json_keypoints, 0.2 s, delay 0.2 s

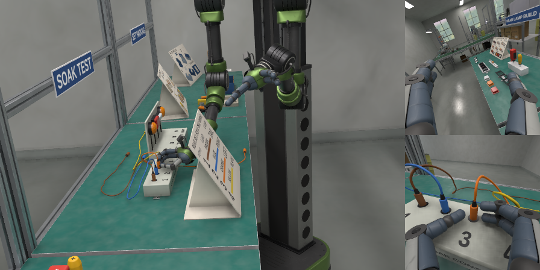R 525 -112 869, 86 -47 -19, -46 -88 13, 24, tips 0 -20 130, 12 20 131, -12 22 131. L 572 465 1252, 81 58 -7, 50 -75 -43, 126, tips 0 75 145, 12 -74 147, -12 -74 147. Base. Camera 1474 1314 1556, -61 -73 -32, -75 66 -9
{"right": {"points": [421.9, -55.5, 891.5, 535.2, -92.9, 866.0, 515.2, -131.7, 871.8], "thumb": [0.0, -20.3, 129.5], "index": [11.5, 19.8, 130.9], "middle": [-11.5, 21.8, 131.3]}, "left": {"points": [474.9, 395.5, 1260.7, 608.8, 409.9, 1220.7, 536.0, 519.9, 1283.5], "thumb": [0.0, 75.2, 145.4], "index": [11.5, -74.1, 146.5], "middle": [-11.5, -74.1, 146.5]}, "base": [0.0, 0.0, 0.000]}

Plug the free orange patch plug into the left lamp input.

{"right": {"points": [343.8, -75.0, 919.7, 460.5, -82.4, 885.3, 451.7, -124.2, 891.2], "thumb": [0.0, -20.3, 129.6], "index": [11.5, 20.3, 130.7], "middle": [-11.5, 20.6, 131.6]}, "left": {"points": [473.8, 394.3, 1261.5, 607.7, 408.7, 1221.6, 534.8, 518.7, 1284.4]}, "base": [0.0, -0.1, 0.000]}
